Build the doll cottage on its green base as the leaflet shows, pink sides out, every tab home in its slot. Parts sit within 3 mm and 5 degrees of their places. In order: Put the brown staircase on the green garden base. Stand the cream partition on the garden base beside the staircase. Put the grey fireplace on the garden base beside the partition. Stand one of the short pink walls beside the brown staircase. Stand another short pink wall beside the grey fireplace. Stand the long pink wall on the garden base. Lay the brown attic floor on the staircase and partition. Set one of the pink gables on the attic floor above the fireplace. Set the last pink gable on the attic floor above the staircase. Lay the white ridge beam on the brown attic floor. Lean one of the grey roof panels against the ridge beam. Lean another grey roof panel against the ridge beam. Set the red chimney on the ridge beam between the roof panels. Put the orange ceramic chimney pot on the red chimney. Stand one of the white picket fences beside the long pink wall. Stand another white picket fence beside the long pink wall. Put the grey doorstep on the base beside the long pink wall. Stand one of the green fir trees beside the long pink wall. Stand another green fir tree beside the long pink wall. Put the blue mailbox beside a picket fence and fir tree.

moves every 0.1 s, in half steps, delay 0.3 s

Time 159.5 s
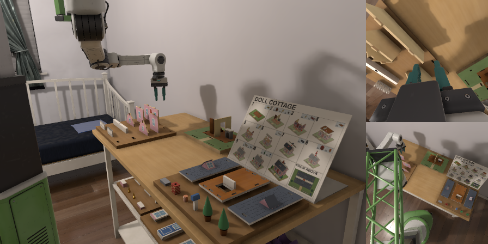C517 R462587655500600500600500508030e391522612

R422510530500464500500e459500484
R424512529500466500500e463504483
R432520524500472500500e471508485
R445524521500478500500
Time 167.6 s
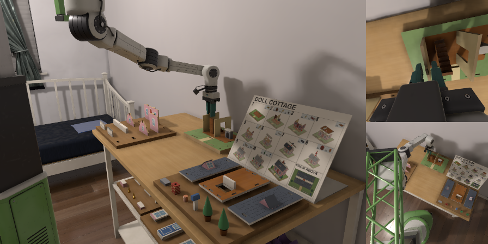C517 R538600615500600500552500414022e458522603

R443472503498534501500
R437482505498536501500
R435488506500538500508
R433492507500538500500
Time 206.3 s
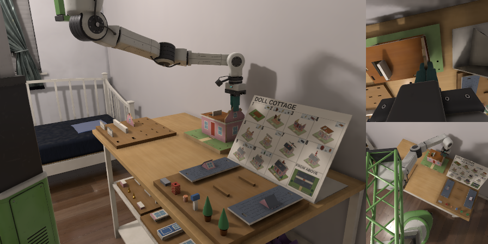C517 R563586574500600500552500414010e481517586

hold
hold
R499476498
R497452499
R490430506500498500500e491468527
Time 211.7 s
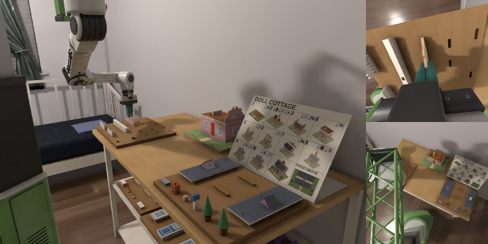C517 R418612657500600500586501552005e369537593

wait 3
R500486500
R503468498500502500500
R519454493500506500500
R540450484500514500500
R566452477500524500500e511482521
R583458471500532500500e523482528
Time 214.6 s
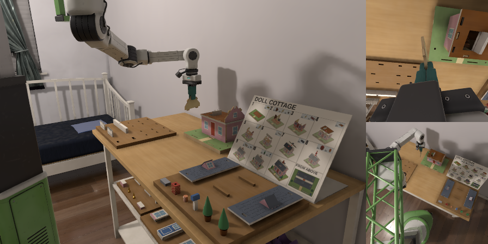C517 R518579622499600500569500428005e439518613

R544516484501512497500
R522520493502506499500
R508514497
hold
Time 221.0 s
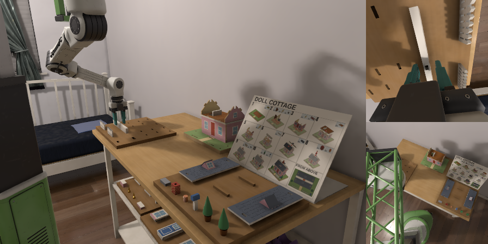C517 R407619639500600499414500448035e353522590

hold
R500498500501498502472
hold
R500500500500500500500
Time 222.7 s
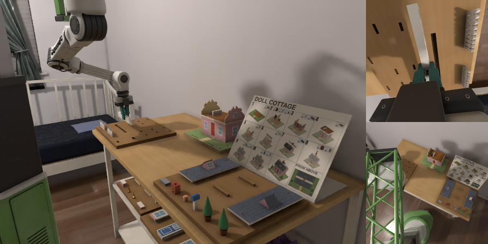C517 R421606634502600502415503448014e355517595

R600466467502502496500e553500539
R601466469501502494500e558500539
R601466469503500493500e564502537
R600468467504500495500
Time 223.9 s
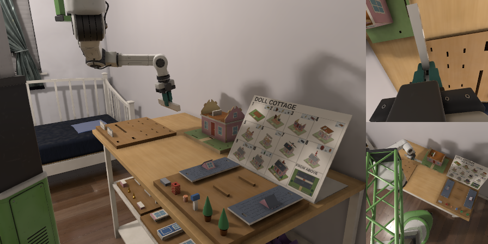C517 R486584614514599508416517449014e398519615

R601466469503500493500e595488504
R601468469503500493500e596486498
R600468467504500495500
R601468469504500495500
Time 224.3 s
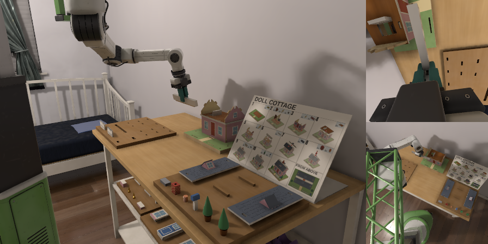C517 R508577607518598511416521449014e419516617

R603472468503500493500
R600478467503502493500
R592492470503502493500e584486472
R581508475
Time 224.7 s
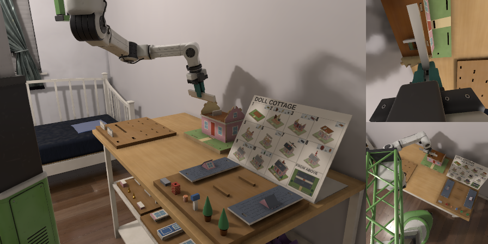C517 R530571601521597513417525450014e441513614

R550526485
R517538494502500499500
R501528502
hold
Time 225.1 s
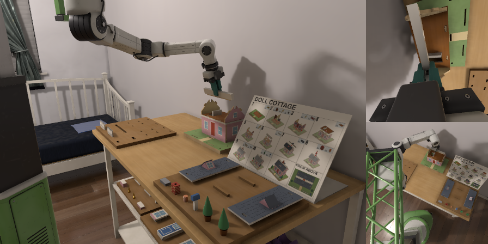C517 R549570594524596514418528451014e456512608

hold
hold
hold
R499502498
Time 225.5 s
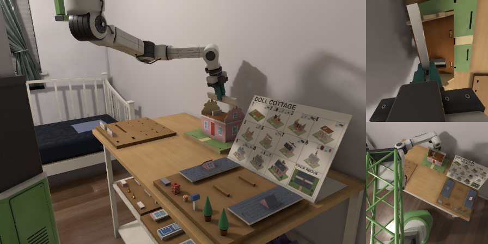C517 R550575594524596515418528451014e456514607

R500506500
R500510500
R499510498
R496508498
R493502497498498501500
R496500498491498513500
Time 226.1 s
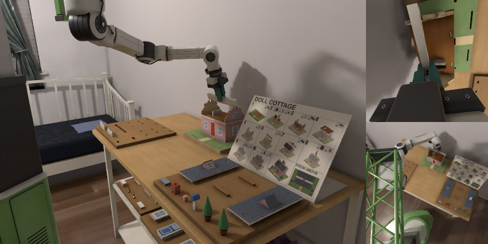C517 R550577594524596515418528451014e456515607

R500500500484500527500
R503502501481500533500
R503502501482500531500
R503506501488500519500
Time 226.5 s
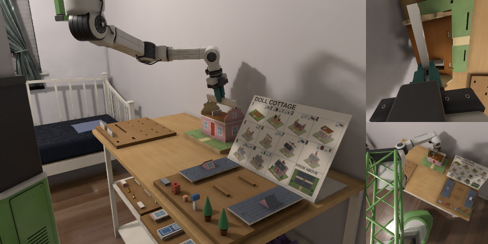C517 R549578594514599509416517449014e460514605

R503510501
R500512500
R501512502
R501508502
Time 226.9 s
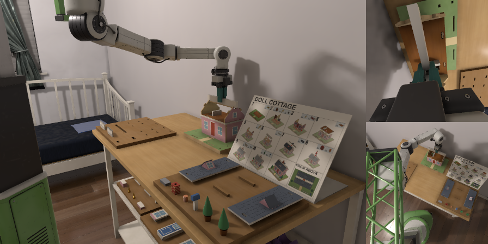C517 R550579594499600500415500448014e468513600

hold
hold
hold
R500502500500500500518
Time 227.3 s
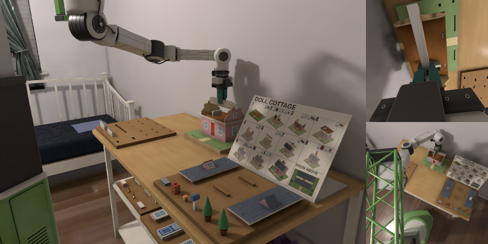C517 R550581594499600500414500448014e468514600

hold
hold
hold
hold
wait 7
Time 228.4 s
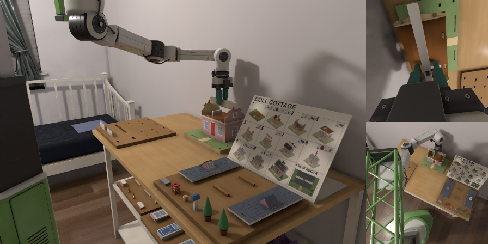C517 R550581594499600500414500448032e468514600

R500478500
R499454498
R497432488499500498500e492468517
R492430469495500496500e487470520
R484458437490500495500
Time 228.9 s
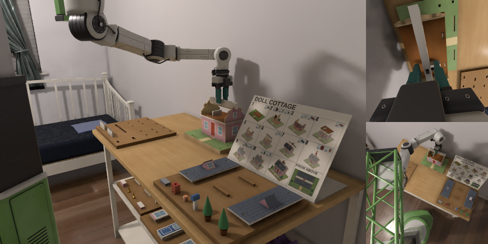C517 R550576594500600500414500448032e468512601

R474496407483500492500
R472522392479500490500
R473532394478498488532
R473538394478498488500e464564492
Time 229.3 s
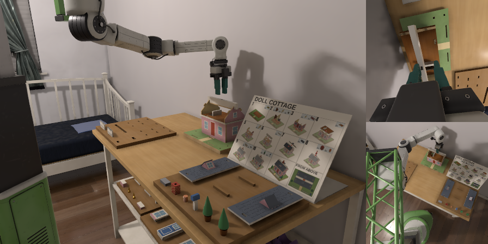C517 R546568582504600493414500448032e463512604

R473540394477500486500e465562489
R473542394479500485500
R474542396480500487500
R475540397478500488500
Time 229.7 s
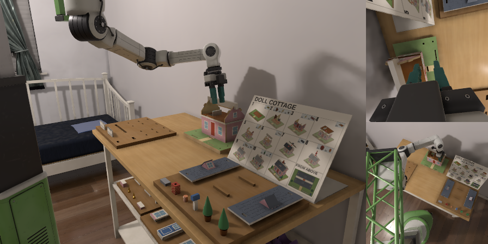C517 R541575559514596478415500447033e456525602

R472540397478500488500
R472540397478500488500e463566464
R472540397480500487500e463562460
R473540398480500487500e459564455
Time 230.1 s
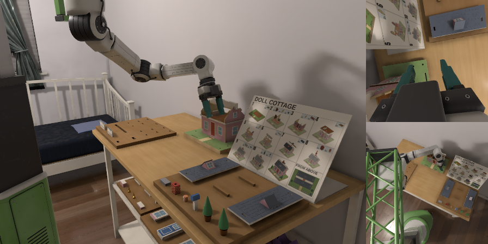C517 R535585537523590463415500447064e448541596

R473542398477500486500e457564447
R476546402478500488500
R476548406480500487500
R478548421484498489500
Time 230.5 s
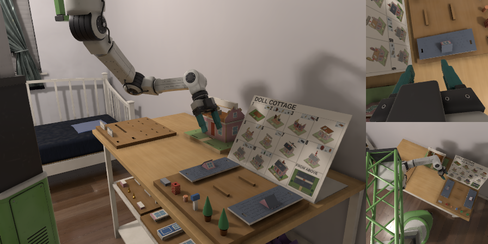C517 R529594515531580450415500447064e440554586

R484546441487498491500
R490538466492500495500
R495528484
R498516494
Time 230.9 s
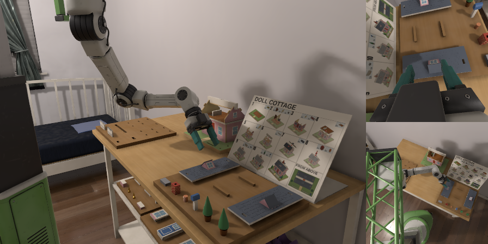C517 R525603499537572441416500447064e433563577

hold
hold
hold
R497518499
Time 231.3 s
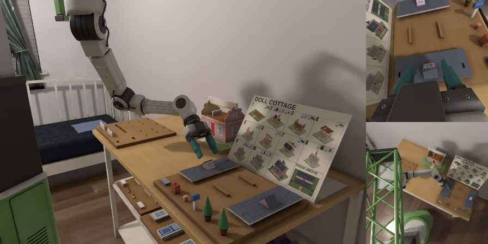C517 R524608495538570439415500447064e430566573

R496536498500502500490
R498542497
R499536498
R500522500
hold
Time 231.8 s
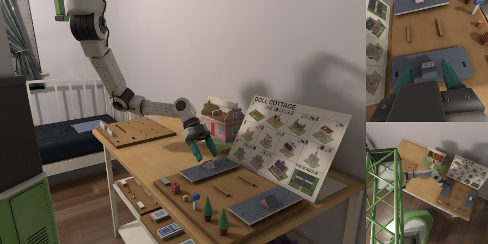C517 R524613495538570439415500448064e430567571

hold
R499498498500500500460
R499500498500500500460
R500500500500500500460
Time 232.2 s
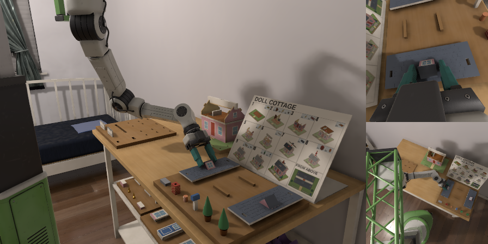C517 R524617495538570439415500448054e429567571

R500500500500500500490
R500500500500500500490
R500500500500500500490
hold
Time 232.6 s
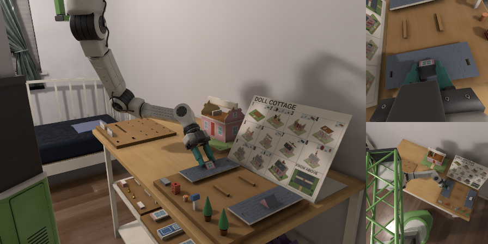C517 R523617495538570439415500448039e429567571

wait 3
R500484500
R500466500
R500446500
R500428500
R500408500
R500394500
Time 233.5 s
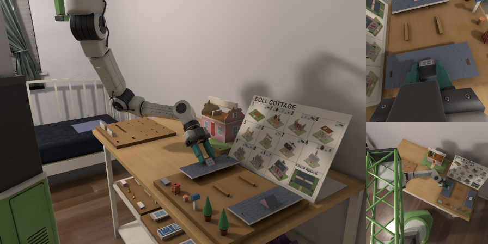C517 R523610495538570439415500447039e430566572

R501390502500498500500
R503390505503494501500
R511400524507486503500
R518414543510476508500e543466530
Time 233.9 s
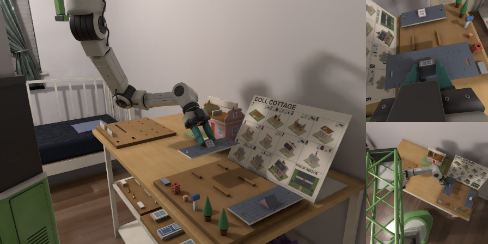C517 R524589495538570439415500447039e434563577

R525432562511470510500e539464532
R530448573512466511500e535464530
R533462581512466511500e530466528
R532470584510466512500e527464528
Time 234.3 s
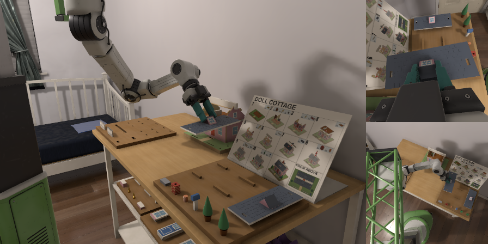C517 R527570504543576451425500434039e443556582

R531478587511466514500
R532482588511466514500
R534486590510466515500
R531486589507466515500
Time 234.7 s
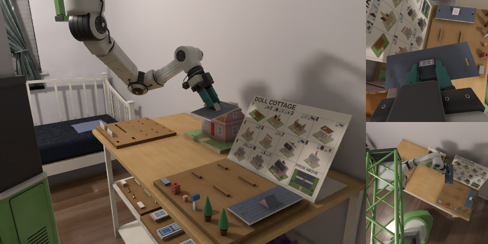C517 R534563522546583469444500417039e449548588

R531486589507466515500
R531486589505466516500
R531488587504466517500e526456519
R530488585504464517500
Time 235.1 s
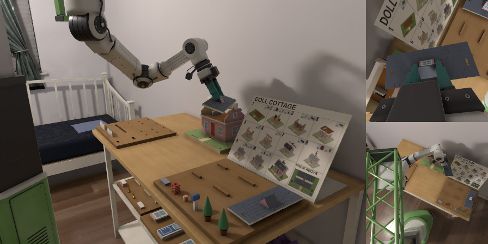C517 R541560541542590485467500406039e453541593

R530486588504464517500
R529486586504466517500
R529486586501466516500
R529488586499466517500
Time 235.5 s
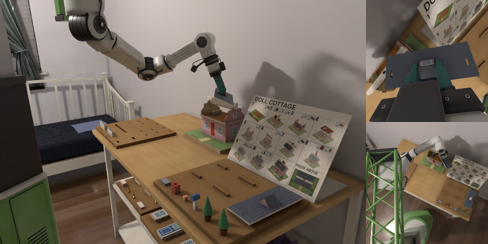C517 R548558560532595497492499400039e459532596

R529492586499466517500
R529494583498466515500
R529502583496466517500
R528514582495466515500
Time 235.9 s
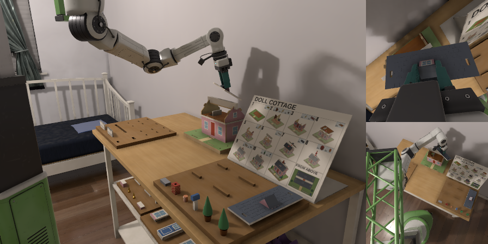C517 R554556579519598503518500402039e466524596

R526536574495468515500
R522556564496470512500
R514576541496478509500
R506588517498488504500
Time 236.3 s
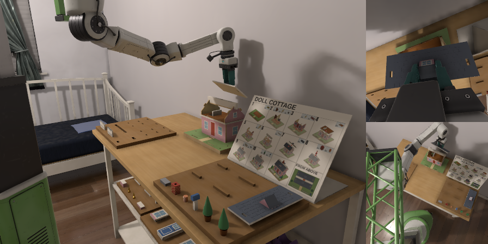C517 R560559596506600502542499409039e475515594

R500580504e506520487
R500558500502498499500
R500530500
hold
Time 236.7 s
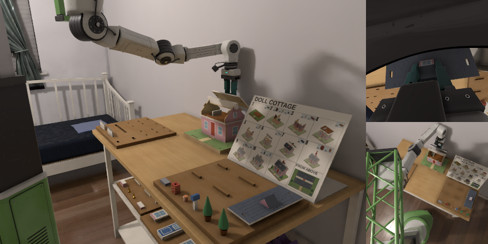C517 R562576601501600500551500414039e479516588

hold
hold
hold
R496500498
R494504494
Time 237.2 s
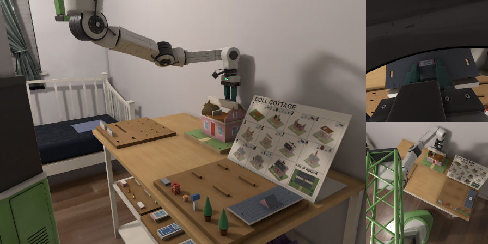C517 R562580602501600501552500415039e479517588

R491508494
R490508495
R490508495
hold
R499502498
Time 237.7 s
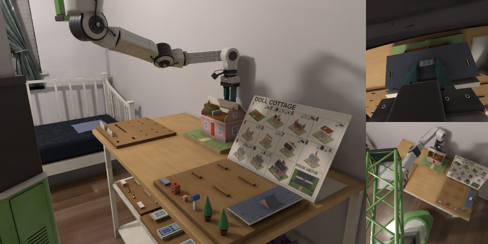C517 R560582601502600501552500415039e477520589

hold
hold
R499498498500500500519
hold
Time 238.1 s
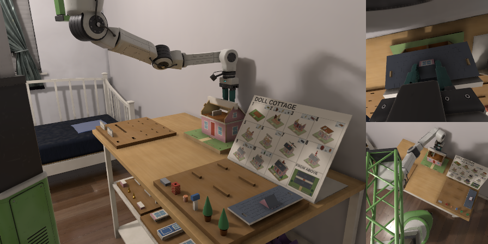C517 R559583600501600501552500414039e476521589

R500500500
hold
hold
hold
hold
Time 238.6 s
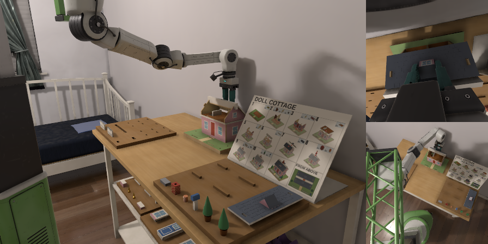C517 R559583600501600501552500414044e476521589

hold
R500496500
R500480500
R499460498
R497438499
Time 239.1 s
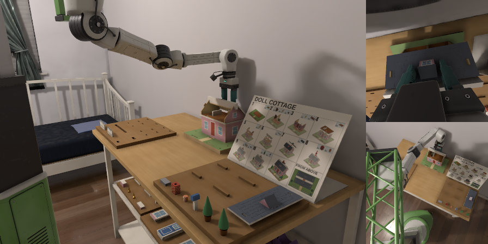C517 R559583600501600501552500414058e476521589

R497424499
R500416500
R499420498
R497432499
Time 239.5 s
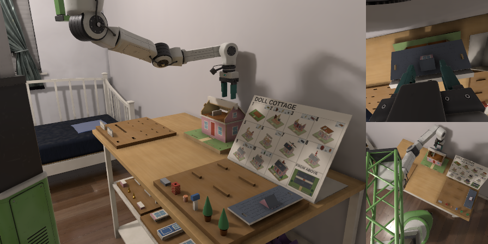C517 R559573600502600501552500414058e476518591

R497450499
R500474500
hold
R499500498
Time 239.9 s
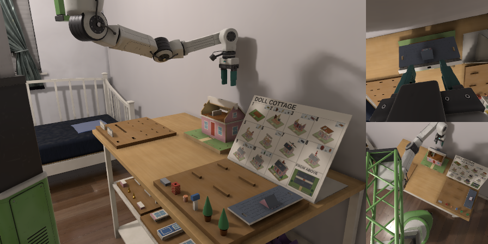C517 R559556600502600501552500414058e476511594

hold
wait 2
B496496499
B490490497
R502498496 B484483495
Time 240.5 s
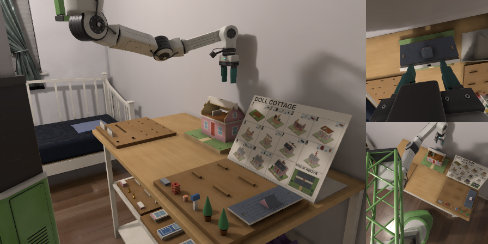C517 R559555600501600501552500414058e476511594

B478477493
B473472492
B469469491
B467467491
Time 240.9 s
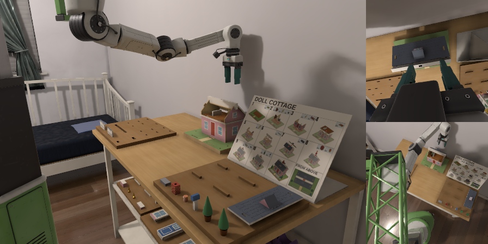C517 R564555588501600501551500414058e482511583

B467467490
B469469490
B472472492
B476476493
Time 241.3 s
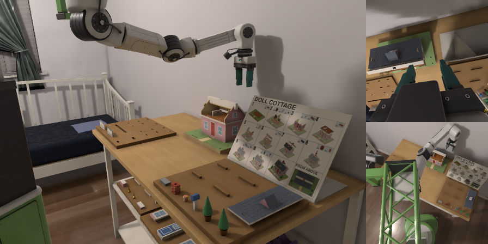C517 R575555563501600501548500412058e492511560

B482482494
B490489497
hold
hold
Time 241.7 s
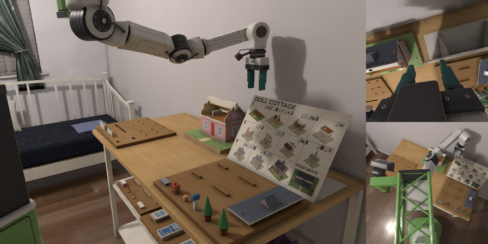C517 R582555545501600501546500411058e499511544

hold
hold
hold
hold
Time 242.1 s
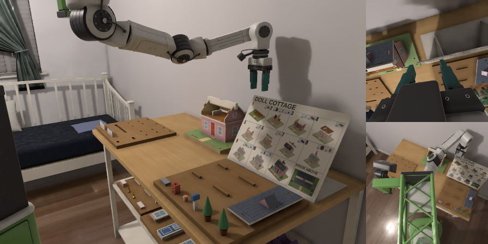C517 R582555543501600501546500411058e500511542

hold
R498488494500502500500
R496480483500506500500
R494486457500512500500
R489502431500518500500
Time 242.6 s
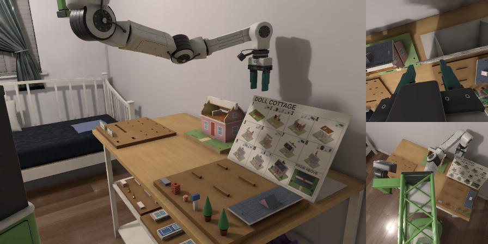C517 R582554543501600501545500411058e500510543

R488518410500526500500
R486532400500534500500
R484542396498538501500
R483546399499540503506
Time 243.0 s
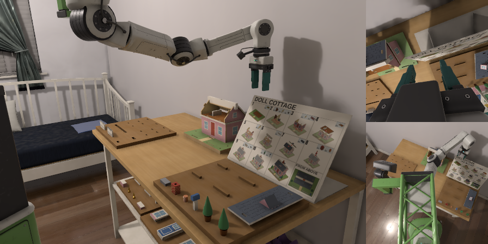C517 R580554530502600501533500406058e499515541

R485548398500540500500e506530472
R487548397500540500500
R484548401498538501500
R486550400498538501500
